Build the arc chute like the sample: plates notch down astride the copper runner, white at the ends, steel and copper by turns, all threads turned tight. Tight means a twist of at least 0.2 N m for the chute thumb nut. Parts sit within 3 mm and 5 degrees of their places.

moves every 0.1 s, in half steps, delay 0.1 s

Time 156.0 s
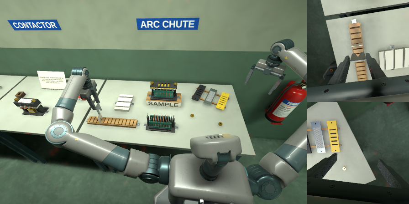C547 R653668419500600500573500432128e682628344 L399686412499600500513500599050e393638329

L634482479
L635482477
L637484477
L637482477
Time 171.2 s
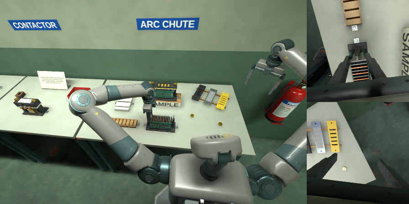C547 R653668419500600500573500432128e682628344 L483710400499600500513500599050e417618353

hold
L498500498500500500510
hold
hold
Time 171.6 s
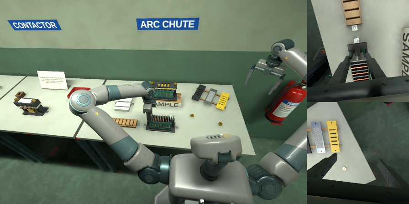C547 R653668419500600500573500432128e681628344 L483710400499600500513500599060e417618353

L500498498
L500494498
L500480498
L498462498
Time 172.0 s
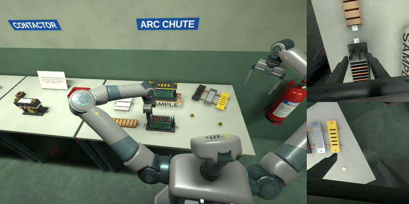C547 R653668420500600500573500432128e681628344 L483710400499600500513500599060e417618353

L494432501
L485408506
L464396515
L442400526
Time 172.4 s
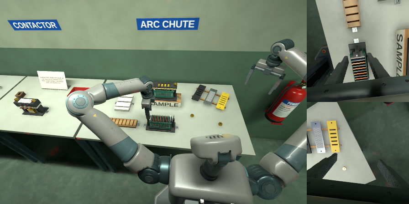C547 R653668419500600500573500432128e681628344 L480696402499600501513500599060e416616348

L420414537
L407428543
L398436546500500500500
L396440548
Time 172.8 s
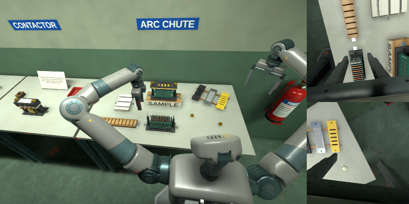C547 R653668420500600500573500432128e681628344 L465681409500600500513500599060e411618343

L398442546
L407446545500500502500
L420452539
L433460531
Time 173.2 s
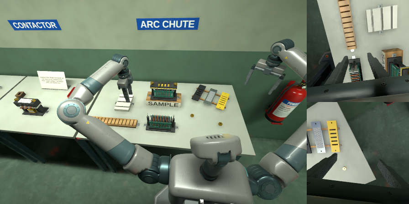C547 R653668419500600500573500432128e681628344 L448672417501600500513500599060e409620343

L452472521
L468480514
L483490506
hold
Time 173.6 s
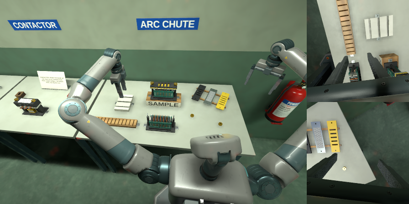C547 R653668419500600500573500432128e681628344 L441668420500600500513500599060e410620344

L498498500
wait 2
B500500501
B500500510
B500499526
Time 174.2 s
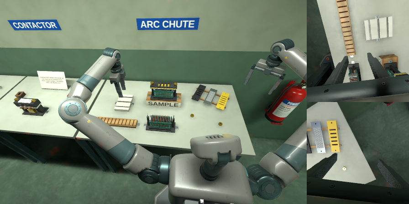C547 R653668420500600500573500432128e681628345 L441668420500600500513500599060e409620342

B499499543
B499499556
B499499563
B499498564
